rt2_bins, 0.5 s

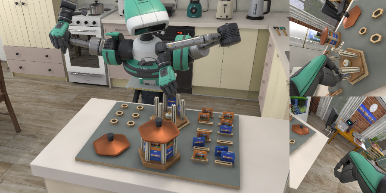R 399 -326 287, 0 0 -100, 99 -12 0, 0, tips 13 40 123, 18 51 125, 6 44 68, -10 41 60, -22 40 55. L 439 210 118, -10 40 -91, -100 -6 8, 0, tips 16 -37 125, 17 -50 125, 6 -44 65, -10 -42 58, -22 -40 53. Base. Camera 1543 412 718, -85 -25 -47, -27 96 -3

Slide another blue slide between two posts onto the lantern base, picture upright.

0 128 128 128 128 128 128 255 128 128 128 128 128 128 128 128 128 128 128 128 128 128 128 128 128 105 130 129 127 255 127 136 130 128 125 129 128 128 128 128 128 128 128 128 128 128 128 128
